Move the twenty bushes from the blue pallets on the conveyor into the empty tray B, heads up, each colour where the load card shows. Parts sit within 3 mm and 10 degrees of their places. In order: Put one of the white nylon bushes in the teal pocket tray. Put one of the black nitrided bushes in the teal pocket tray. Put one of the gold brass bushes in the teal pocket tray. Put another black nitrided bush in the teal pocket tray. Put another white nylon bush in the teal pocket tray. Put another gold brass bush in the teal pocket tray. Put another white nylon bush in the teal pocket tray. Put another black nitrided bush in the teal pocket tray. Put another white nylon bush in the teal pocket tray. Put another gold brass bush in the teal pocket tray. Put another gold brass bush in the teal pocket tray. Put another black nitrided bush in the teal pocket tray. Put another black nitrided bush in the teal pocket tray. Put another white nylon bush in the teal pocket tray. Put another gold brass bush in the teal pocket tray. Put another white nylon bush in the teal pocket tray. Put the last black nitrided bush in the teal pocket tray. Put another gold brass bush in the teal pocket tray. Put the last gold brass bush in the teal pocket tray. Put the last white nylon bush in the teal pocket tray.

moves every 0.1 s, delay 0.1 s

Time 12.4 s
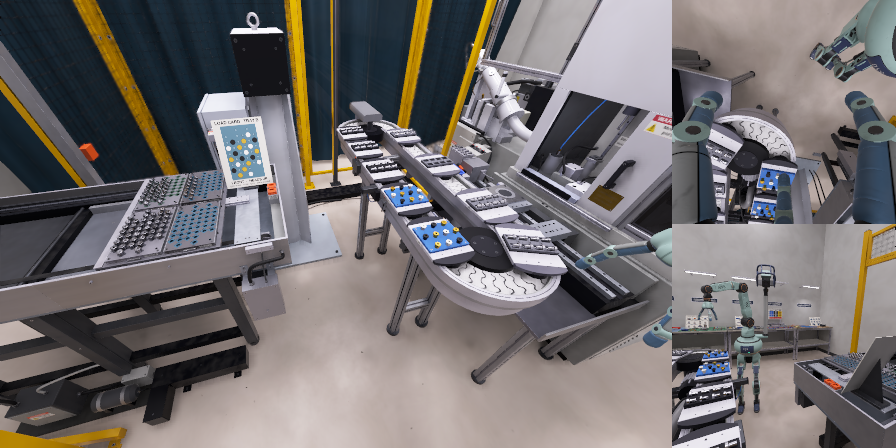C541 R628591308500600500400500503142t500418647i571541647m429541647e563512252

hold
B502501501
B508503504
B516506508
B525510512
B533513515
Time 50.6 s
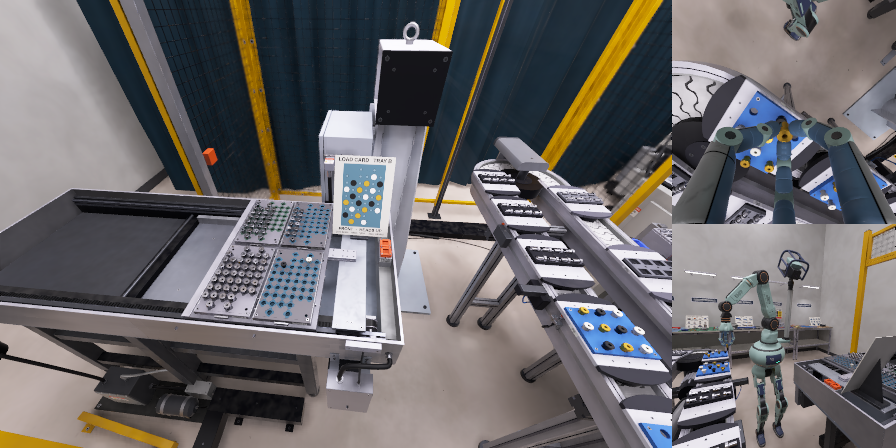C542 R643633265501600500495500600013t500487646i513507645m487507646e578514250

R469496546500495501500
R467497545501494501500
R466498545501494500500i484490490m517490489
R466499544501494500500
R464500544501494501500
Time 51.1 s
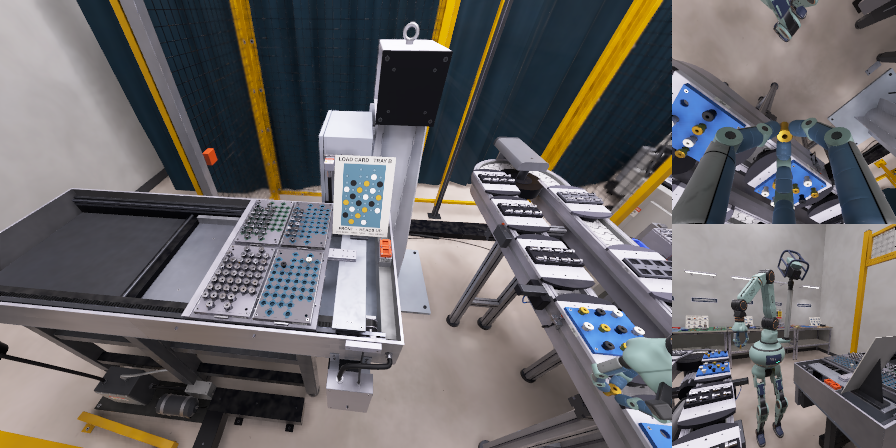C541 R627631287501600499486501599013t500487646i513507645m487507646e570513254

R463500543501493501500
R463500541501493501500
R461501541501493501500
R461502540501492501500
R460502539501492501500
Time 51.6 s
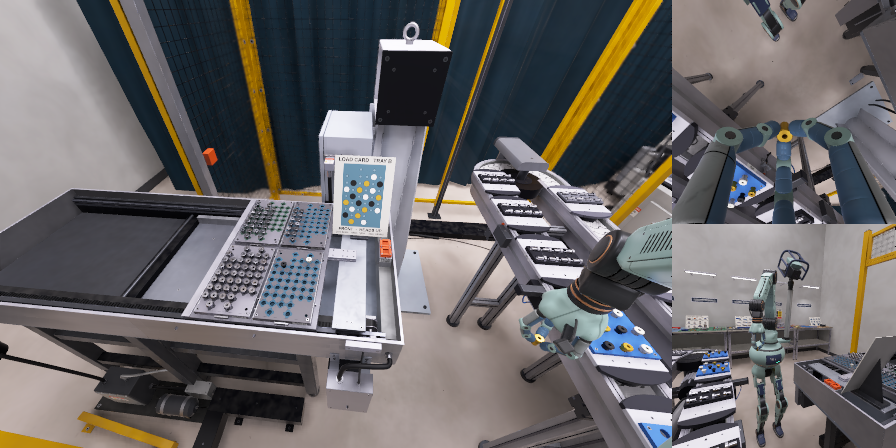C541 R607631310501600499474501596013t500487646i513507645m487507646e565513258

R458502538501492501500
R458503537501492501500
R456503536501491501500
R455503535501491501500
R454504534500491501500
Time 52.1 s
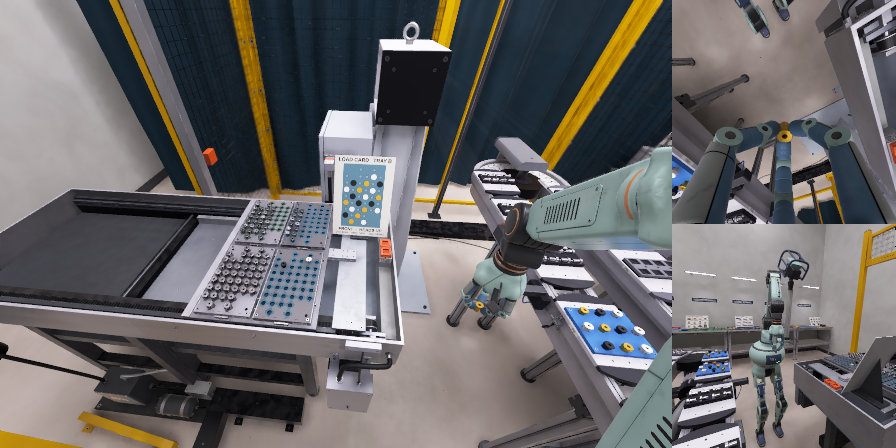C542 R584633330501600500459501591013t500487646i513507645m487507646e561515266

R454504533500491501500
R453504531501492501500
R453505529501492501500
R451505529501491501500
R450505528500491501500
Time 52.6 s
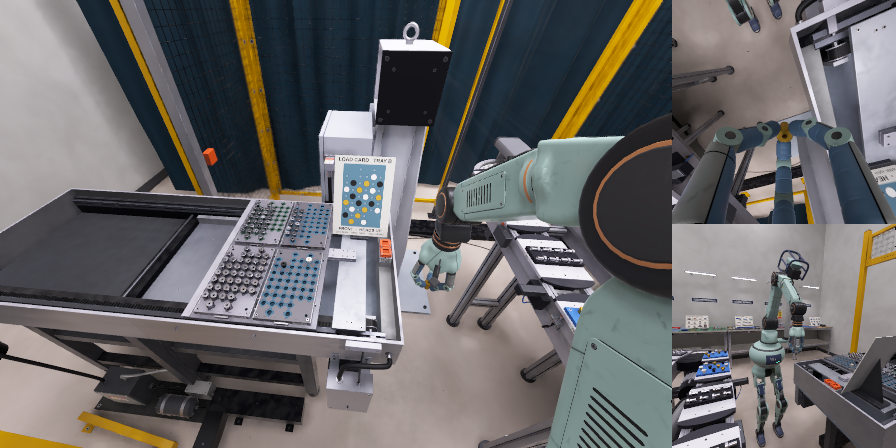C541 R559635347501600499445501583013t500487646i513507645m487507646e555519277

R450505527500492501500
R451505525501493501500
R449505523501493501500
R448505522500492501500
R448506521500493501500
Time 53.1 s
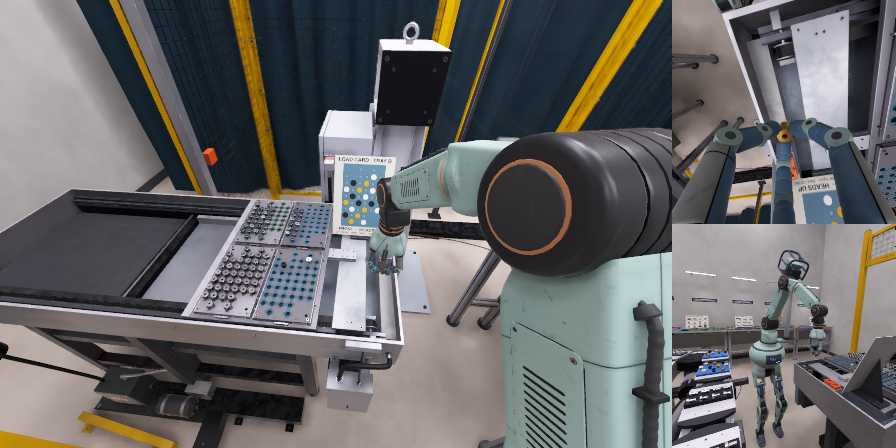C541 R528637362501600499432501573013t500487646i513507645m487507646e542529290

R448506520501493501500
R447505518501493501500i484489490m518491490
R448505517501494500500
R447506516500495500500
R446507515500495501500
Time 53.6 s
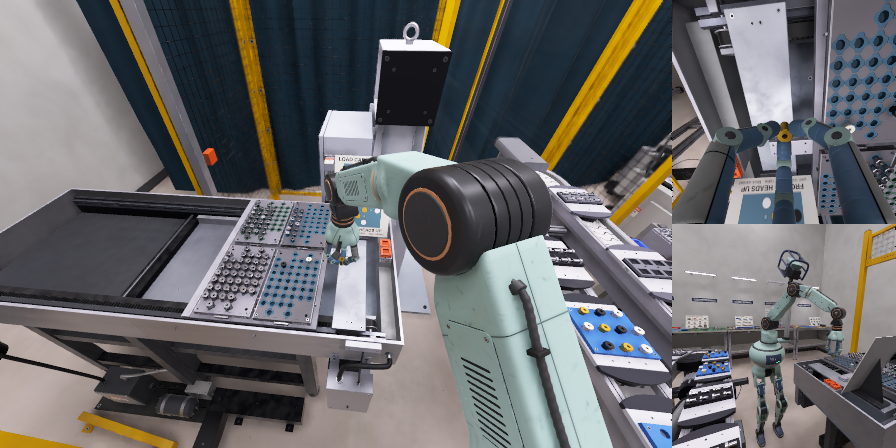C541 R502640371501600500424501565013t500487646i513507646m487507646e531538298

R449508513501495501500
R453508511501496501500
R458508509500497501500
R465509507
R476510505501499500500t500512494i485490490m517491490
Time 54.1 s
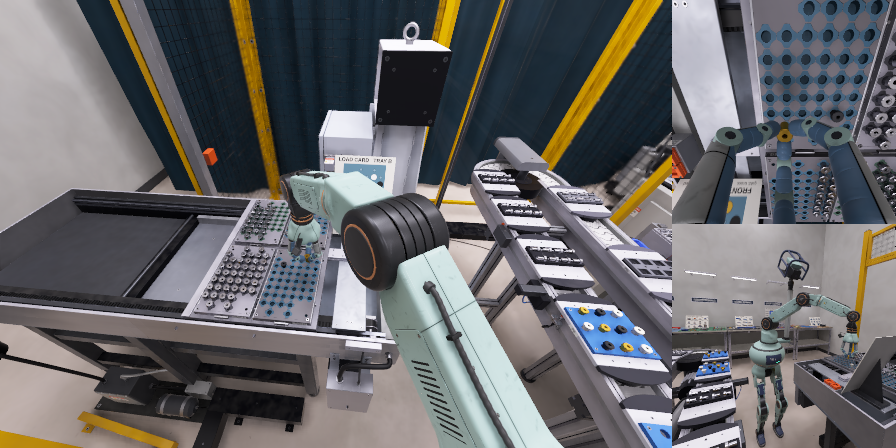C541 R477644378500600499420501560013t500487646i513507646m487508646e517554305

R486510503501499500500
R493508501
hold
hold
hold
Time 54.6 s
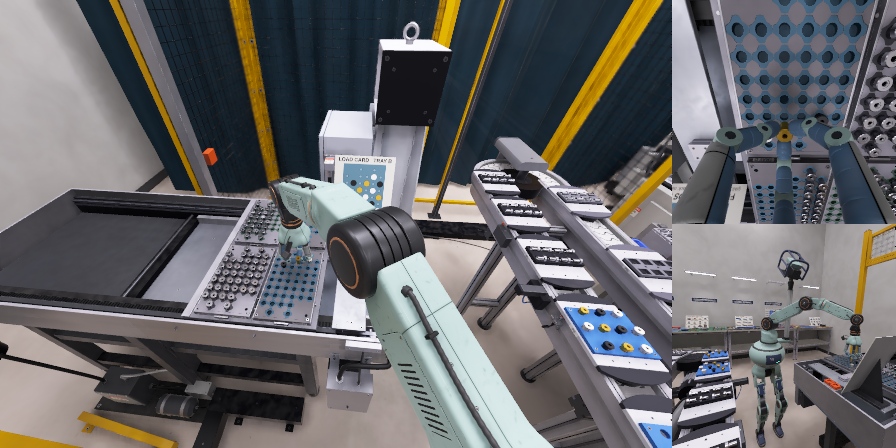C542 R471648379501600500419501559013t500486646i513507645m487507646e512561307

R500506500
R500512501
R500513500
R500511500
R500509500
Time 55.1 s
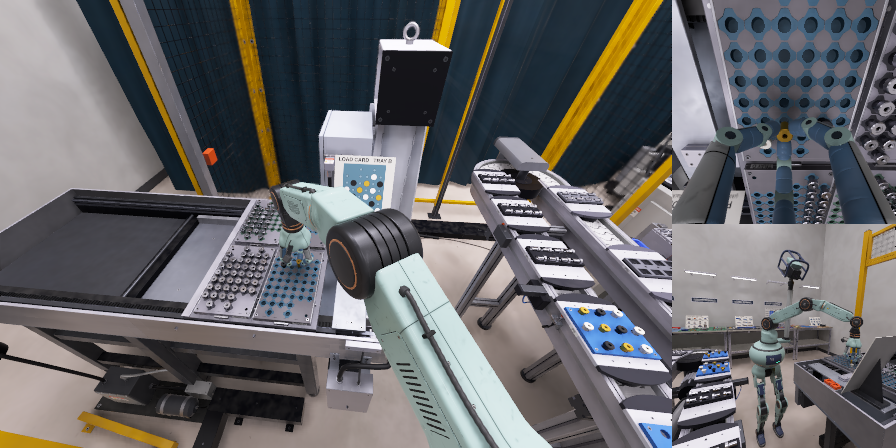C542 R471652379500600500419500559013t500486646i513507645m487507646e512562307

R500507500
R500504500
hold
hold
R500502500t500509496i488493494m513493493
